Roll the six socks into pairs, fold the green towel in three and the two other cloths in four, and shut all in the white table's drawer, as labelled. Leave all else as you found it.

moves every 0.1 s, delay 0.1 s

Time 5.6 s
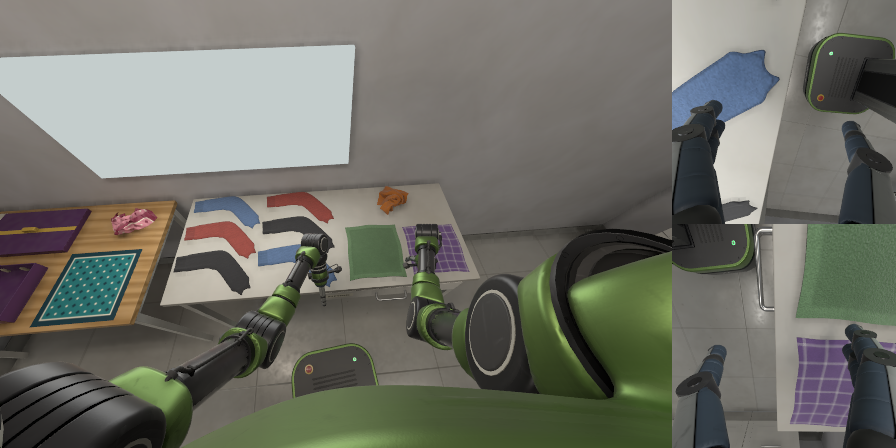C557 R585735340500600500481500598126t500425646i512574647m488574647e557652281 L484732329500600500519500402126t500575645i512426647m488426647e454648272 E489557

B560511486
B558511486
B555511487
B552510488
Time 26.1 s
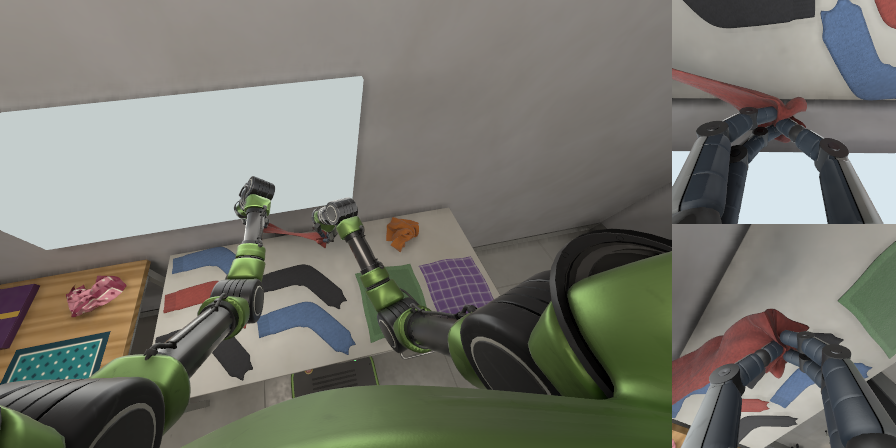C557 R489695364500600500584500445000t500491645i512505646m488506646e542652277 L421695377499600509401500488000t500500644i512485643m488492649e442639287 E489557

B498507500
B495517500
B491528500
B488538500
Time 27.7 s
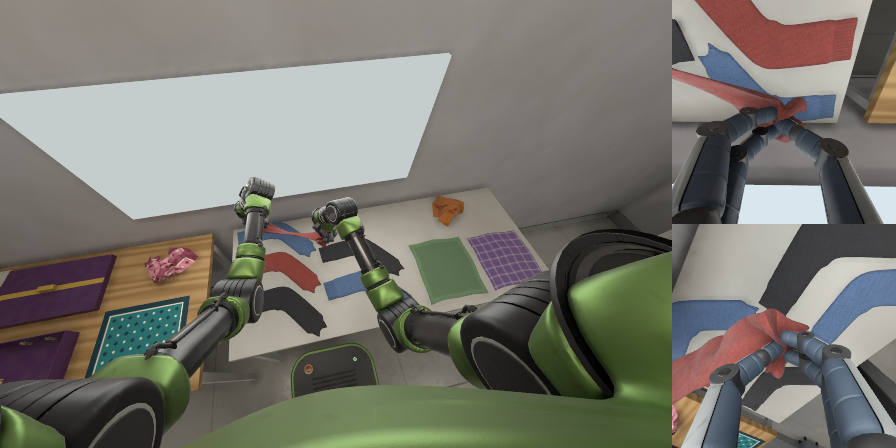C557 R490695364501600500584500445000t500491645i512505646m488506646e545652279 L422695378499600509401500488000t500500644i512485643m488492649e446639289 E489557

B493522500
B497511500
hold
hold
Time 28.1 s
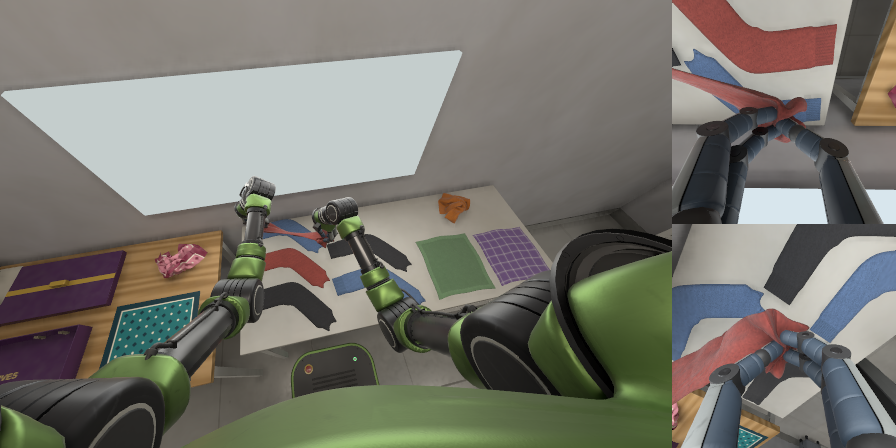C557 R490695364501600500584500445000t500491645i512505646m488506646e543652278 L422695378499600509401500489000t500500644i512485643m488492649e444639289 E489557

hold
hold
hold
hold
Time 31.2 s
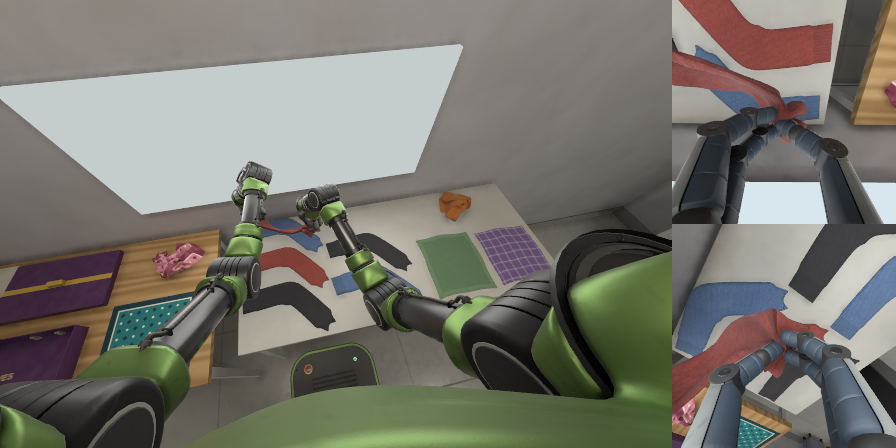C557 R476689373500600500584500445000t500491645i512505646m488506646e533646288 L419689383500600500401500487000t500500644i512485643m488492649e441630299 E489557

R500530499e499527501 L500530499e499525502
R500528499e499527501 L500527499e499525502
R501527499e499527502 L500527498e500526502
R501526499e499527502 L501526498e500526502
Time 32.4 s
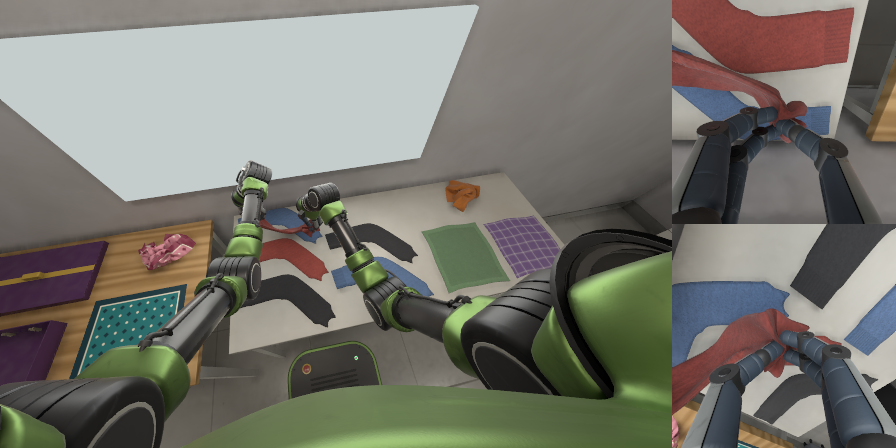C557 R476689372500600500584500445000t500491645i512505646m488506646e533647288 L419689383500600500401500487000t500500644i512485643m488492649e441631298 E489557

R500505497 L500505498
R500510495 L500510496
R500517492 L500516492500499500500
R499520490 L499520489
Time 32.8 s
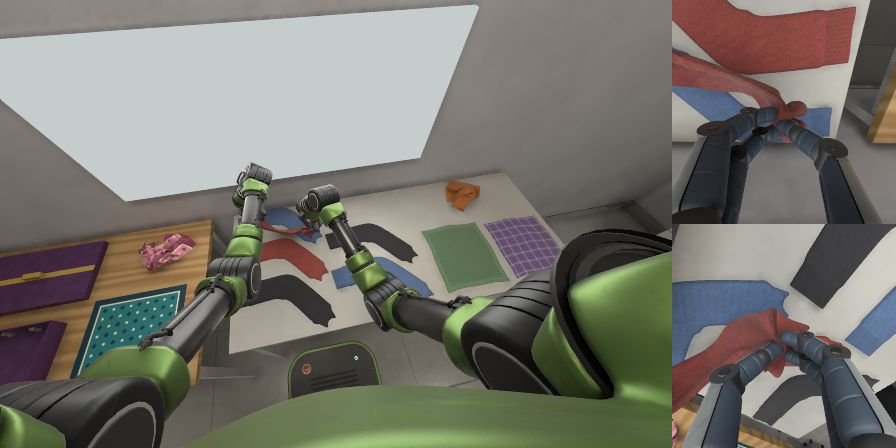C557 R476692371500600500584500445000t500491645i512505646m488506646e534648287 L419692382500600500401500487000t500500644i512485643m488492649e441632298 E489557

R498522488 L499521487
R498522486 L498522486
R498521484 L498521484
R498520482 L497520483
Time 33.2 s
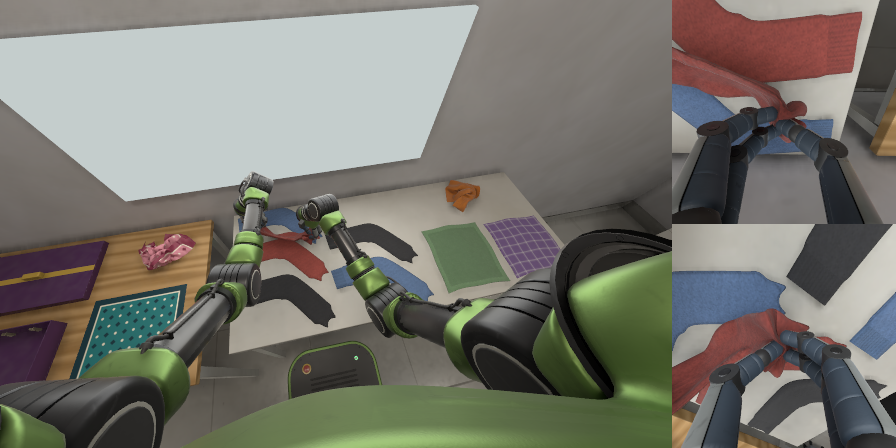C557 R475698368500600500584500445000t500491645i512505646m488506646e534649285 L419698378500600500401500487000t500500644i512485643m488492649e441634295 E489557

R497519481 L497518481
R497518479 L497517480
R496516479 L497517478
R497516478 L496516478
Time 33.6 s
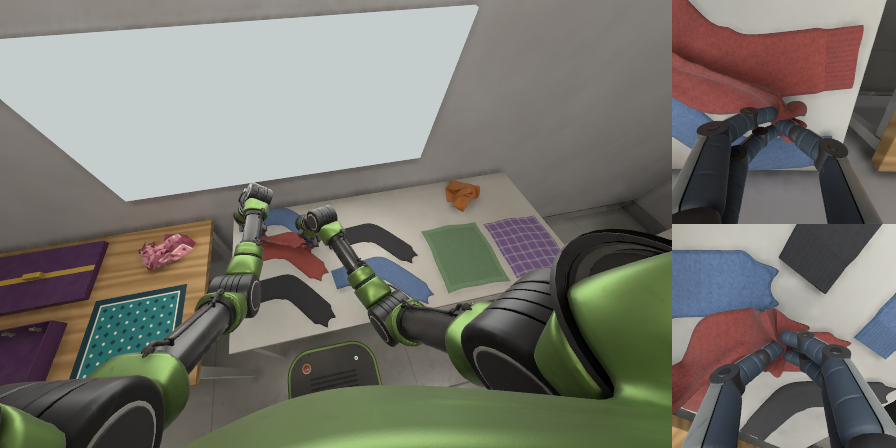C557 R474705362500600500584500445000t500491645i512505646m488506646e536651280 L418705373500600500401500487000t500500644i512485643m488492649e440638290 E489557

R496516479 L496516478
R496516478 L496515479
R496515478 L496515478
R497515478 L497515477
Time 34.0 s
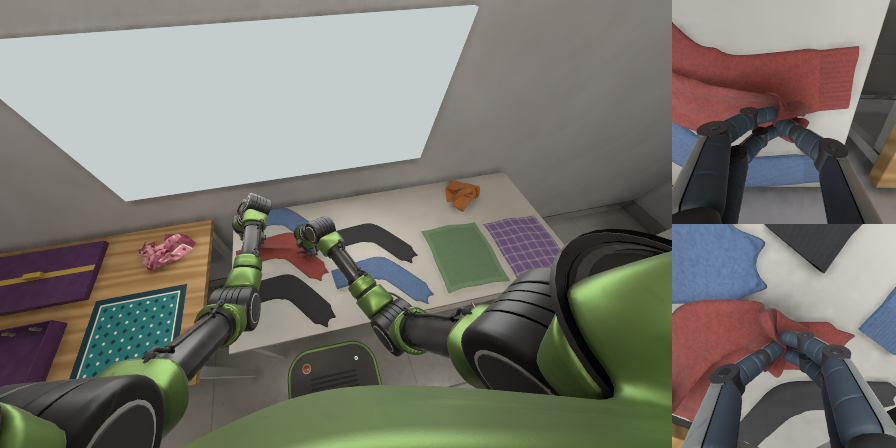C557 R472711354500600500584500445000t500491645i512505646m488506646e538652275 L416711365500600500401500487000t500500644i512485643m488492649e440643282 E489557

R497516478 L497516478
R497516479 L497515479
R497514483 L497514483
R498510488 L498510488
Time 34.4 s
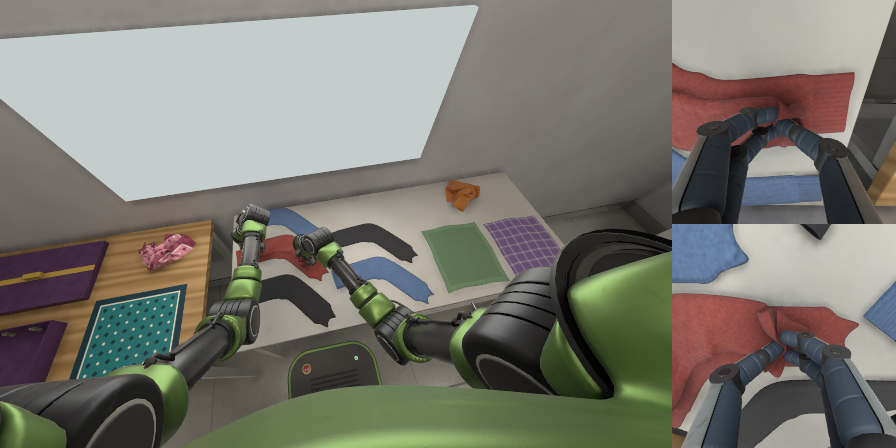C557 R471716348500600500584500445000t500491645i512505646m488506646e540653271 L415716358500600500401500487000t500500644i512485643m488492649e440646276 E489557

R499505493 L499506492
hold
L500500498
hold
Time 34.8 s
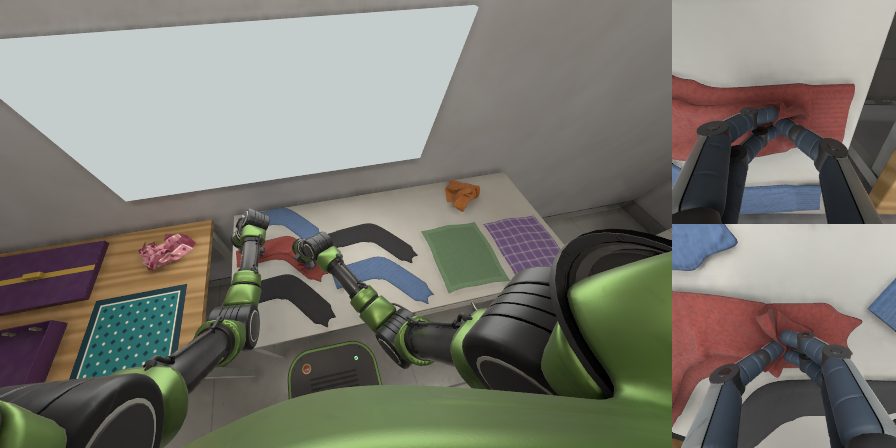C557 R471718346500600500584500445000t500491645i512505646m488506646e541654270 L414718357500600500401500487000t500500644i512485643m488492649e440647274 E489557

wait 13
R501502498t500525486i500481490 L499502499
R503503498t500515491i500491494m500491494 L498503498t500489493i500501500m500517491
R504504497t500493499i500512500m500511500 L496503498t500514500i500490502m500494497
R504502497t500476500i500523500m500527500 L496503497t500531502i500481504m500477499
R504501497t500472501i500530501m500527501 L496502498t500532503i500481503m500478499
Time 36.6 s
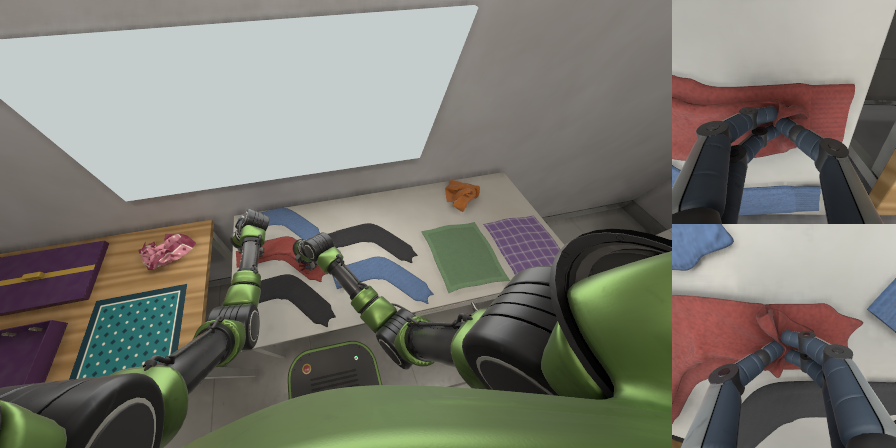C557 R472719346500600500584500445003t500489644i512509645m488509645e541654269 L413718357500600500401500487001t500504643i512481644m488490647e439647274 E489557

R503500497t500473501i500529500m500528500 L496501498t500530502m500472499
R504500496t500481499i500523499m500521499 L496500498t500521499i500493500m500477498
R504500496t500487499i500517499m500516499 L496500498t500516498i500495500m500481497
R505500496 L497500498m500487498
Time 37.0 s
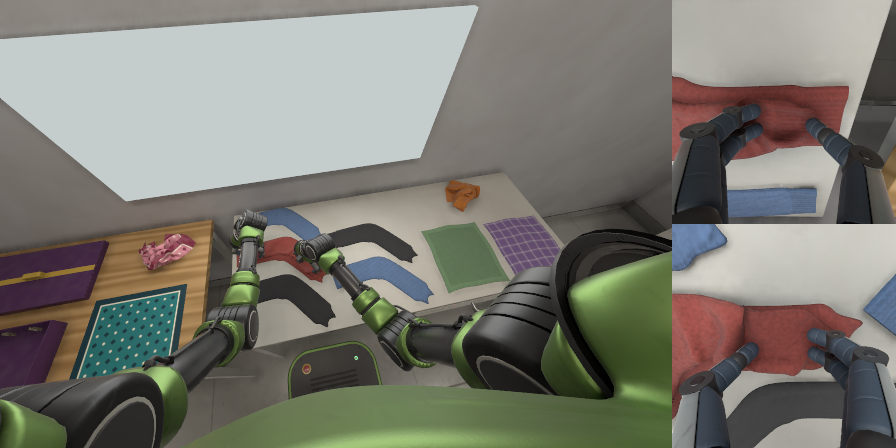C557 R473719345500600500584500445058t500461645i512536646m488537646e542654269 L412719356500600500401500487053t500536646i512466646m488466646e439647274 E489557

R504500497t500507500i500495500m500494500 L497500498t500503500i500500501m500495500
R504500497t500522498i500482499m500481499 L496499498t500487499i500508499m500510501
R504500497t500532494i500474497m500473497 L496499498t500496501i500501500m500505502
R504499497t500526494i500478497m500478497 L496500498t500495501m500506502
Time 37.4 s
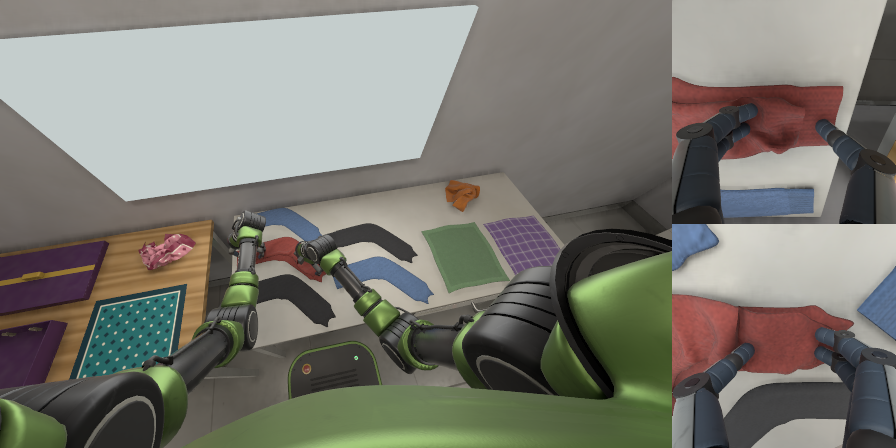C557 R474719344500600500584500445049t500468644i512534645m488533645e543654267 L411719356500600500401500487059t500538644i512466646m488459645e439647274 E489557

R504499497i500484498m500485498 L496500498t500497501i500503500m500503501
R504499497t500503501i500493500m500494500 L496500498t500487499i500510499m500510500
R504499496t500498504i500498502m500498502 L496500497t500499500i500501500m500501500
R504499496t500496504i500501502m500501502 L496500498i500496500m500502500
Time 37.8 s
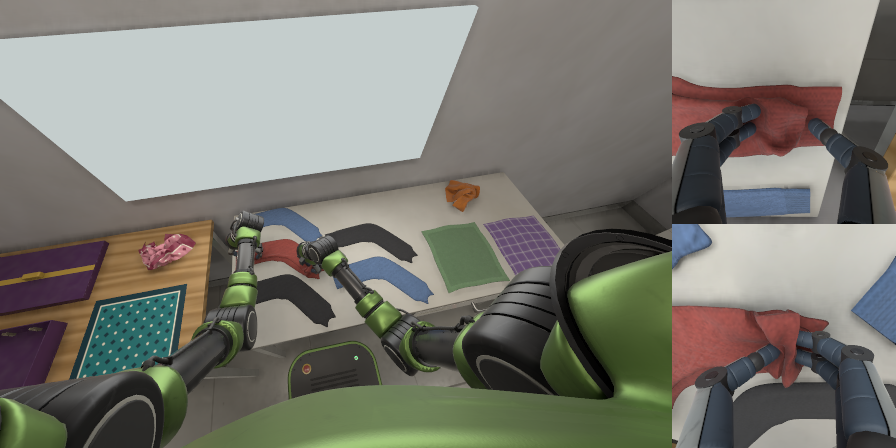C557 R475719343500600500584500445012t500487639i512516643m488516643e544654266 L410719356500600500401500487051t500534645i512468646m488463646e438647274 E489557

R504500497t500497503i500501502 L496500498t500506501i500493501
R503500498t500498502m500501501 Li500494501
Rt500498501i500501501m500501501 Li500495501m500502500
Rt500498501
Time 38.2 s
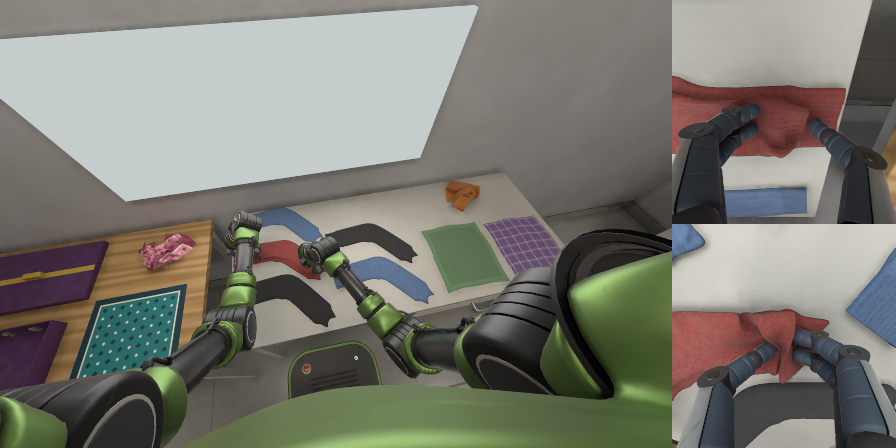C557 R476719343500600500584500445018t500482644i512517645m488517645e545655265 L408719355500600500401500487055t500536646i512465647m488464646e438647273 E489557

hold
Rm500501501
Rt500499501 Lm500503500
R500497499i500501501 L500497499
R500492499 L500492499i500498501
R500485499 L500485499i500499500
R500478499m500499500 L501477499i500501500m500501500
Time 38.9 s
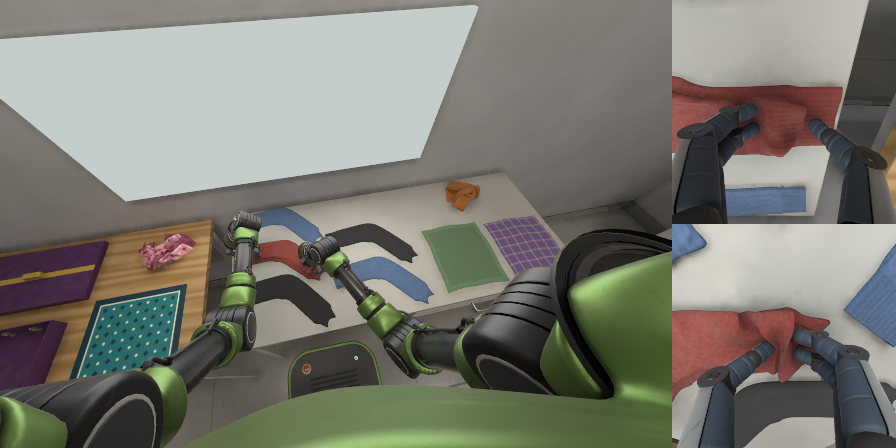C557 R476717342500600500584500445021t500480645i512518646m488519647e545655265 L408717355500600500401500487055t500536646i512462647m488466647e438647273 E489557

R500473500t500497500i500504500m500503500 L501473499i500502499m500499500
R500471500t500488500i500512500m500512500 L501471501
R500471503t500484500i500516500m500517500 L500471503
R500472505 L499472505i500501500
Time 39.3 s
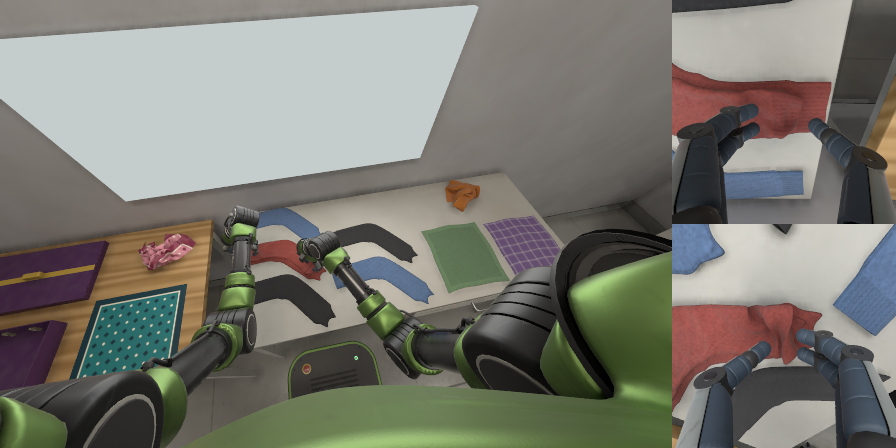C557 R476708343500600500584500445039t500471646i512527647m488527647e545655265 L408708355500600500401500487054t500536646i512464646m488465646e438648272 E489557

R499473508m500508500 L498472508
R498474509 L498473509
R498477509 L498476509
R499481508 L499481508
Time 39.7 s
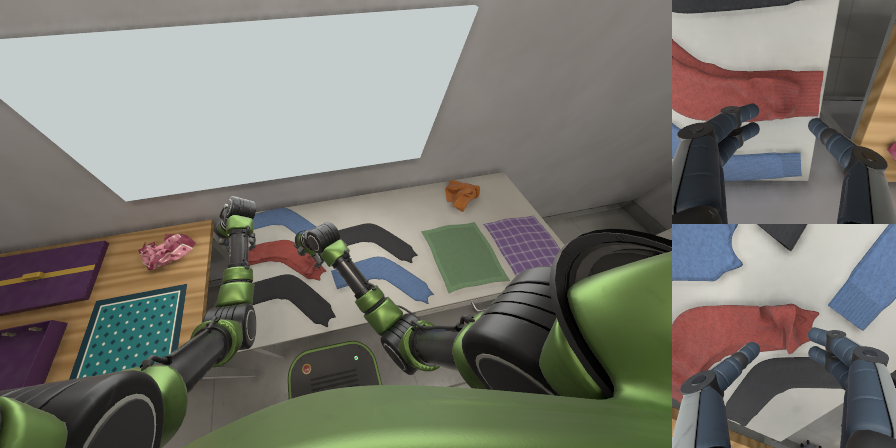C557 R476700345500600500584500445053t500464645i512535647m488535647e544654267 L408700358500600500401500487054t500536646i512465646m488465646e438647274 E489557

R499487505 L499487505
R500493502 L500493502
hold
hold
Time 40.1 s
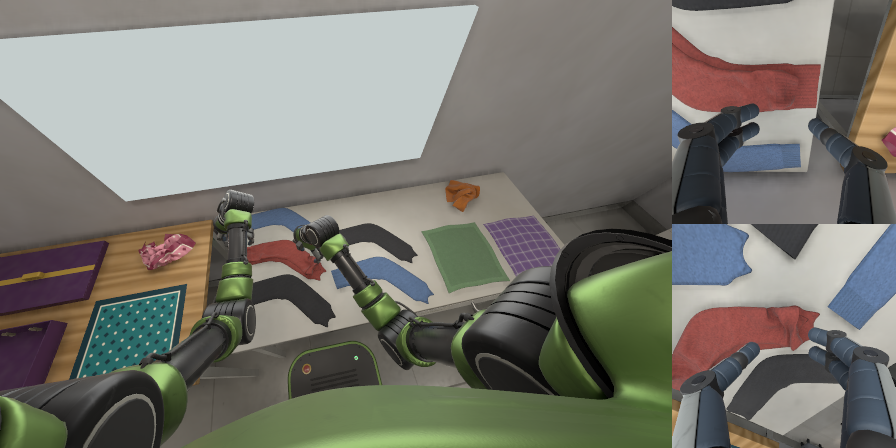C557 R475696347500600500584500445054t500464645i512535647m488535647e542654269 L407696360500600500401500487054t500536646i512465646m488465646e437646276 E489557

hold
R500495508t500505500i500495500m500495500 L498495508t500495500i500505500m500505500
R499490517 L496490517501501500500
R498484529500501500500t500505500i500495500m500495500 L492483528501502500500t500495500i500505500m500505500
R497480536t500504499m500497499 L490480535501503500500t500496499
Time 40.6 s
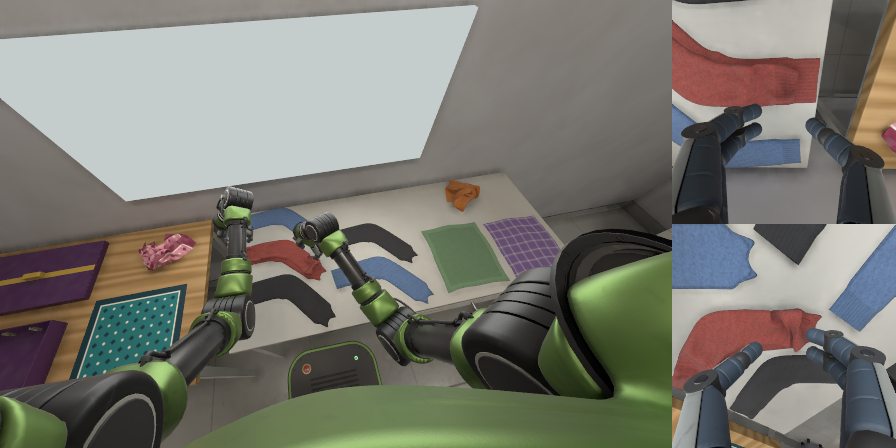C557 R475694351500600500584500445046t500468645i512531647m488531647e541653271 L406694363500600500401500487046t500532646i512469646m488469647e437645279 E489557

R496477540t500510497i500492498m500492498 L489477539501503500500t500490498i500507499m500507499
R496476541500501500500t500503499i500497499m500497499 L489476541502503500500t500497500i500502500m500502500
R497476541t500498501i500501500m500500501 L489475540t500502500i500500501m500499500
R497476541501501500500i500503501m500503501 L489475540502503500500t500505501i500498501m500498501
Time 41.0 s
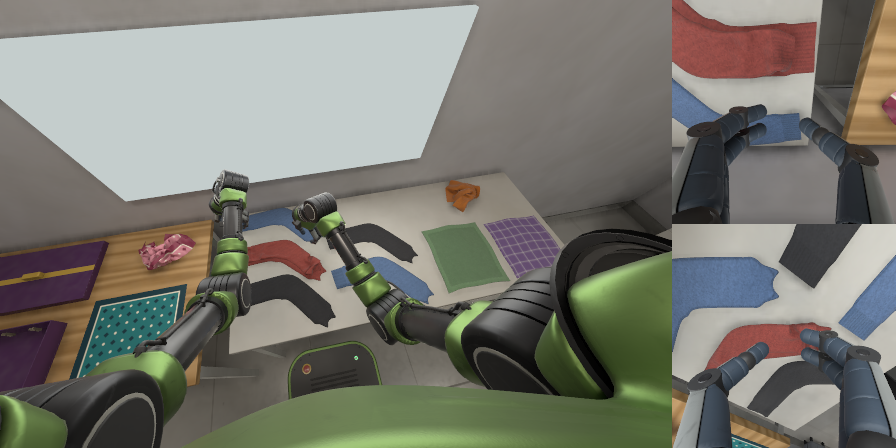C557 R474687363500600499583500444035t500474644i512526646m488526646e535650281 L403688376500600501400500490036t500526645i512473646m488473646e435637290 E489557

R497476542501501500500 L489475540m500498500
R496476540 L490476539502503500500
R497480534500501500500 L491479533
R498485524 L494485524
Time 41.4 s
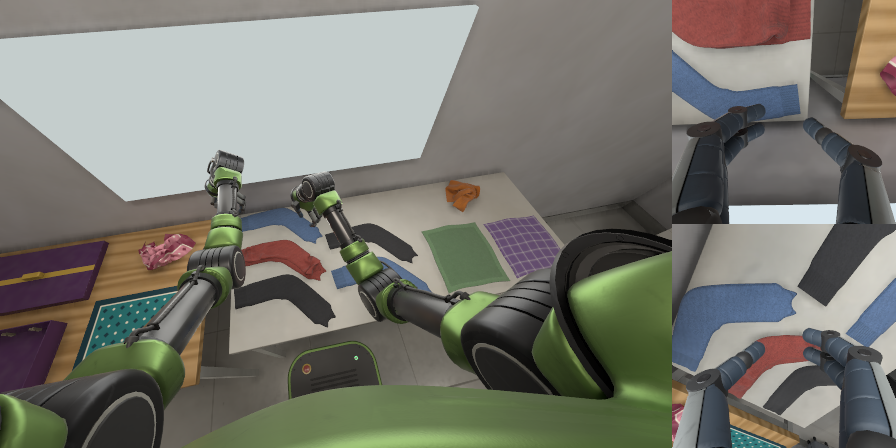C557 R472679379500600500582500443042t500470645i512529647m488529647e529643296 L398679391500600503400501494042t500530645i512471647m488471646e431623305 E489557

R500491513 L497490513501501501500
hold
hold
hold
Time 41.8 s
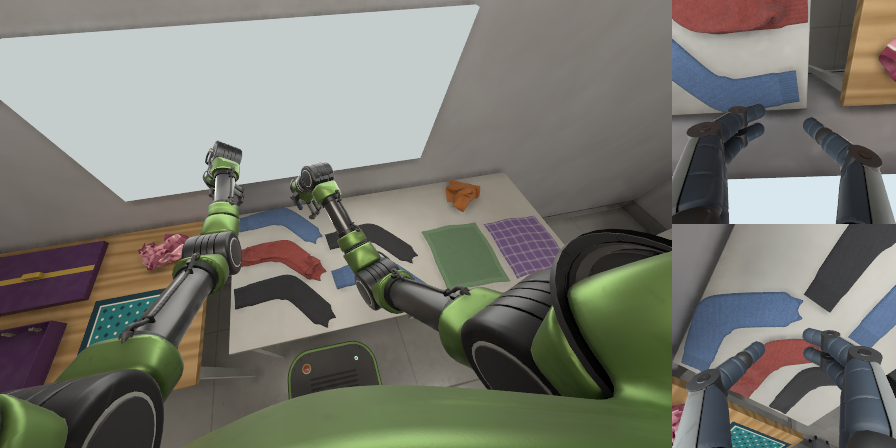C557 R472677382500600500582500443042t500470645i512529647m488529647e528641298 L397677394500600503400500494042t500530645i512471647m488471646e431620307 E489557

hold
hold
R500501500 L500501499
R500506499e499505502 L500506499e499503503
R501513499e499513502 L500513499e499511503
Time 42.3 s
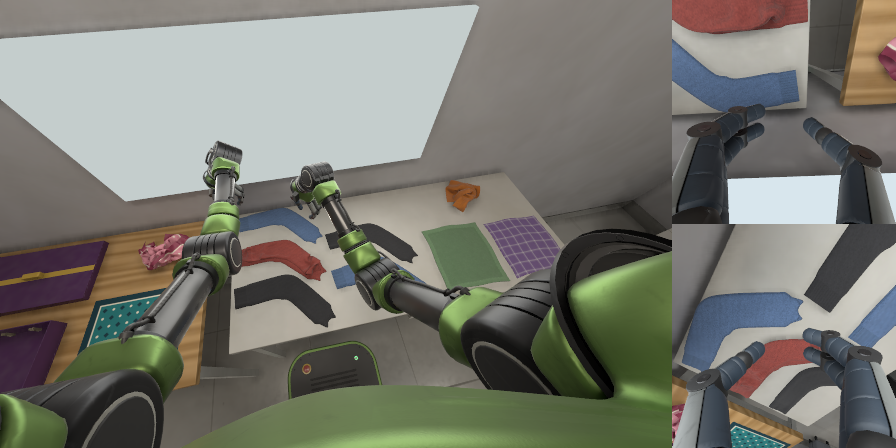C557 R472677382500600500582500443042t500470645i512529647m488529647e528641299 L397677394500600504400500495042t500530645i512471647m488471646e431620308 E489557

R501522499e499522501 L501522498e499519503
R501529499e500526501 L501529499e499523503
R500533499e500527501 L501532499e499524502
R501531499e500527501 L501530499e499524502
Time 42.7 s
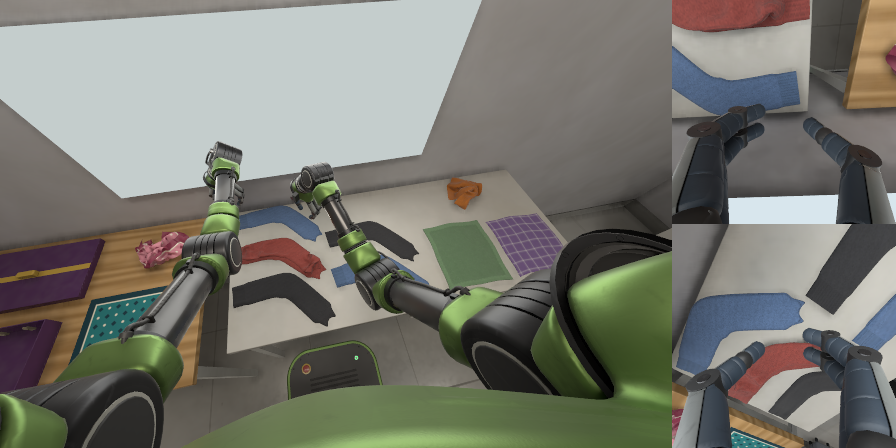C557 R472677383500600500582500443042t500470645i512529647m488529647e528641299 L397678394500600504400500494042t500530645i512471647m488471646e431620308 E489557

R501528499e499526501 L501527498e499524502
R501526499e499525502 L501525498e499524502
R501525499e499525502 L501525498e499523502
R501525499e499525502 L500524499e499523503
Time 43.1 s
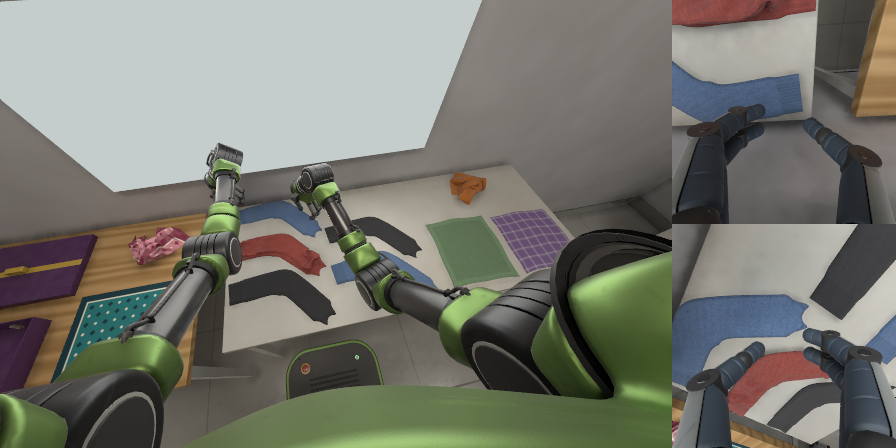C557 R472679382500600500582500443042t500470645i512529647m488529647e528642298 L397679394500600504400500494042t500530645i512471647m488471646e431620308 E489557

R500525499e499526502 L500525499e499523503
R500525499e499526502 L500525499e499524503
R500525499e499526502 L501525499e499525502
R501523499e499526502 L501523498e499525502
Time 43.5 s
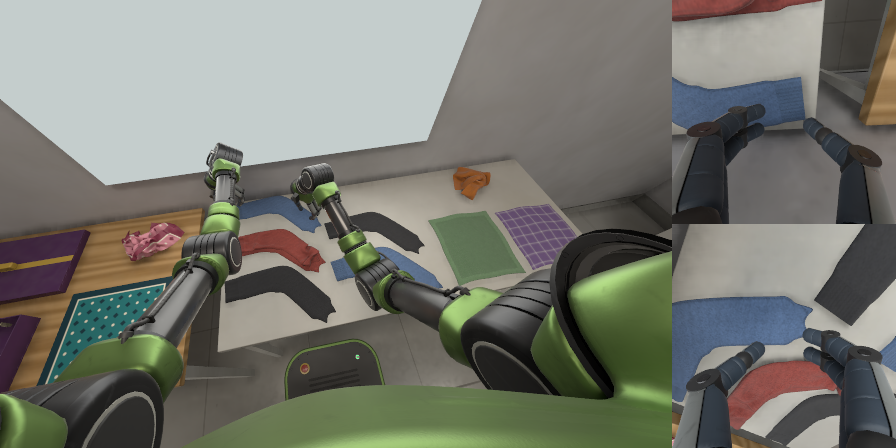C557 R472679382500600500582500443042t500470645i512529647m488529647e528641298 L397679394500600504400500494042t500530645i512471647m488471646e431619308 E489557

R501518499e499524503 L501518498e499523502
R501510499
hold
hold
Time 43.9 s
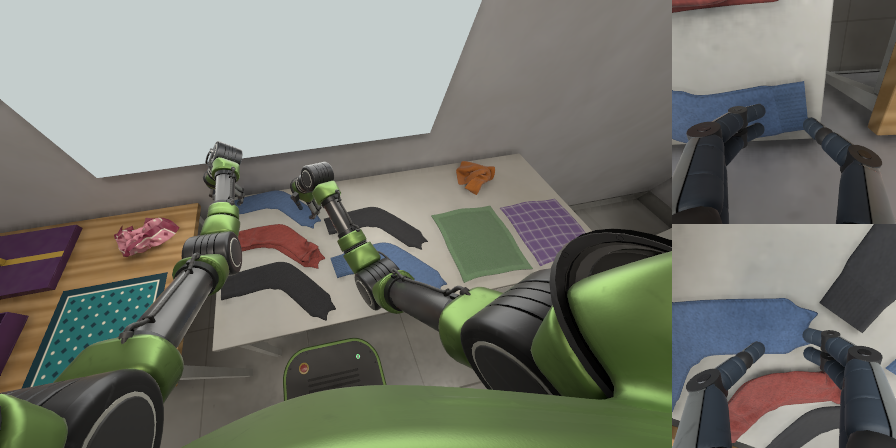C557 R472677382500600500582500443042t500470645i512529647m488529647e528641299 L397677394500600504400500494042t500530645i512471647m488471646e431620308 E489557

hold
L501500499
hold
hold
R500504500 L501503500
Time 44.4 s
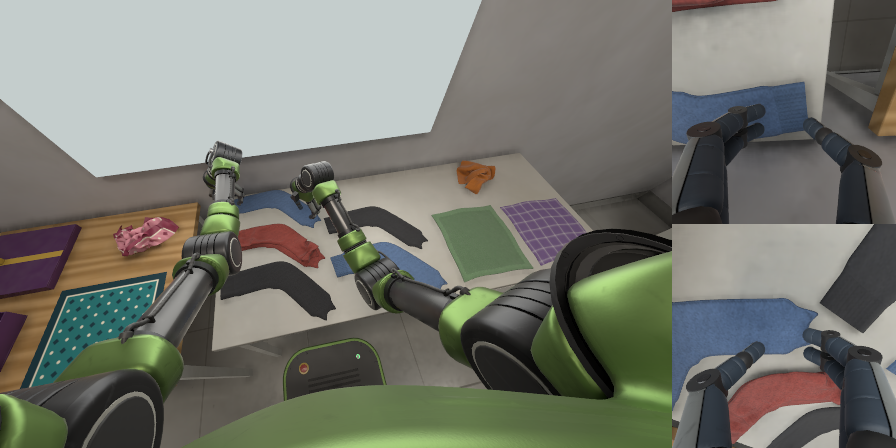C557 R472677382500600500582500443042t500470645i512529647m488529647e528641299 L397677394500600504400500494042t500530645i512471647m488471646e431620308 E489557

R500508500 L501507500
R500514500 L501512501
R500517500 L502516501500499499500
R500519500 L502518502
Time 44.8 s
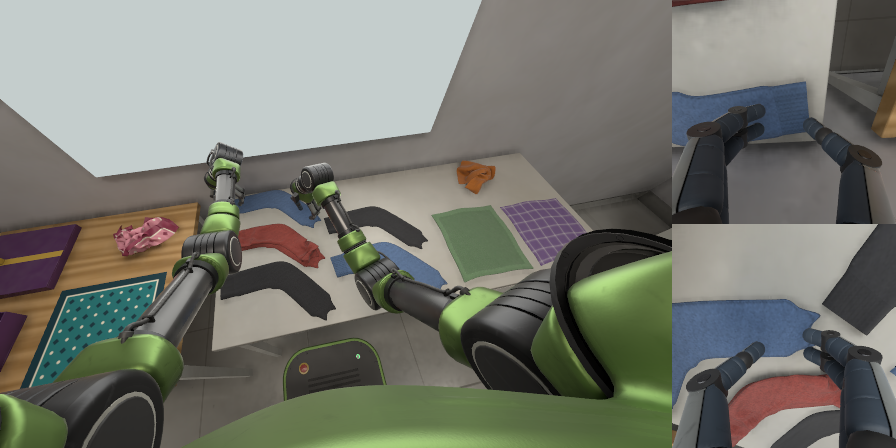C557 R472680383500600500582500443042t500470645i512529647m488529647e528641299 L397680395500600504400500494042t500530645i512471647m488471646e431618309 E489557

R500519500 L502518502
R500516500 L501515501500499500500
R500511500 L501510500
R500506500 L501505500
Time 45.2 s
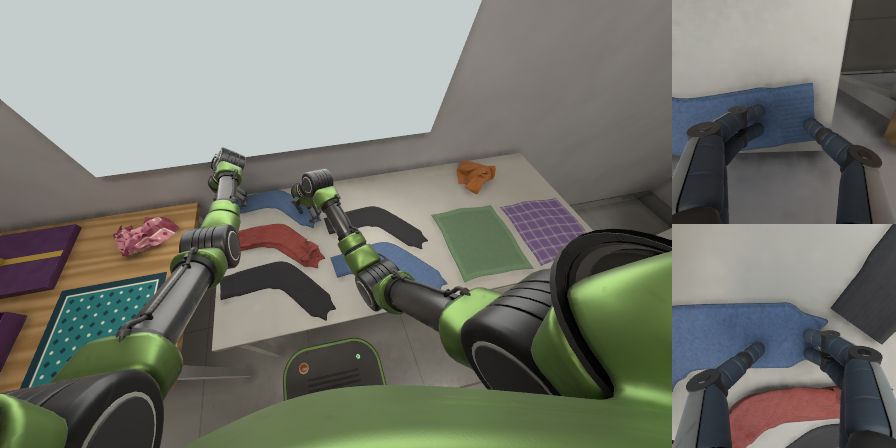C557 R472685383500600500582500443042t500470645i512529647m488529647e528642298 L398685396501600503400501493042t500530645i512471647m488471646e430616311 E489557

L501502499
hold
Li500499500
Lt500499500
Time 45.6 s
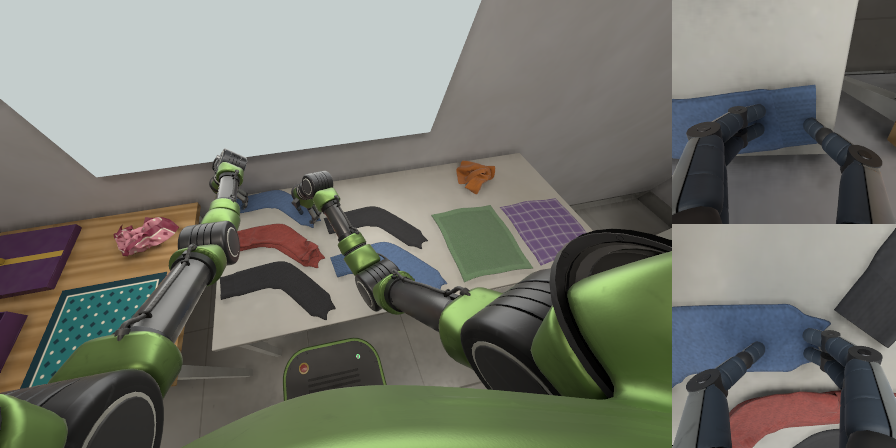C557 R471687384500600500582500443042t500470645i512529647m488529646e528642299 L398687397500600503400501493042t500531645i512472647m488471646e430614312 E489557

hold
Li500499500
Rt500505500i500495500m500495500 Lt500495500i500505500m500504500
hold
Lt500495500m500504500
Rt500505500i500495500m500495500 Lt500495500i500505500m500504500
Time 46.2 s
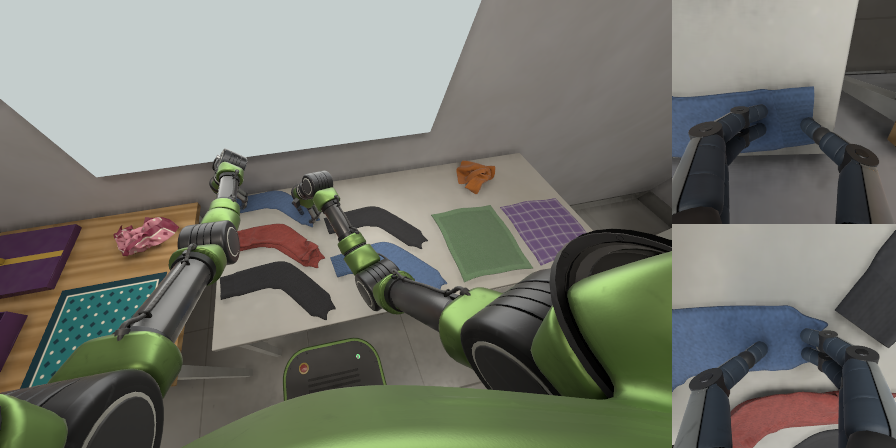C557 R471687384500600500582500443035t500474645i512525646m488526646e528642299 L398687397500600503400500493035t500527645i512475646m488474646e430614312 E489557

Ri500495500 Lt500495500i500505500m500504500
Rt500505500m500496500 Lt500495500m500504500
Rt500505500i500495500m500496500 Lt500495500i500505500m500504500
Ri500495500m500496500 Lt500496500i500505500m500504500
